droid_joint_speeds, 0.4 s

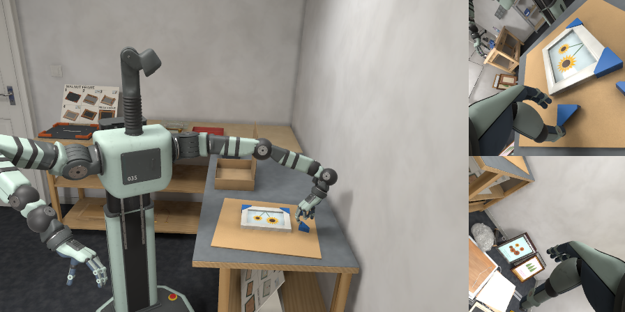R joints 158 61 7 125 11 1 -97, 481 -261 159, 35 -5 -94, 59 78 18, 81, tips 13 -10 103, 18 89 104, 3 90 105, -11 90 102. L joints 100 59 6 30 -32 -91 -120, 405 591 62, 3 14 -99, 13 98 14, 45, tips 12 -10 105, 20 -68 105, 6 -68 105, -8 -34 56. Torso joints 740. Base. Camera 1278 -325 831, -78 49 -38, 51 86 5

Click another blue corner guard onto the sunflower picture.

[0.00, 0.00, 0.00, 0.00, 0.00, 0.00, 0.00, 0.00, 0.000, 0.000, 0.000, 0.000, 0.000, 0.000, 0.000, 0.000, 0.000, 0.000, 0.000, 0.000, -0.06, 0.03, -0.07, 0.11, -0.11, 0.18, 0.04, 0.63, 0.000, -0.019, 0.000, 0.000, 0.019, 0.000, 0.000, 0.019, 0.000, 0.000, 0.000, 0.000, 0.000, 0.000, 0.000, 0.000]
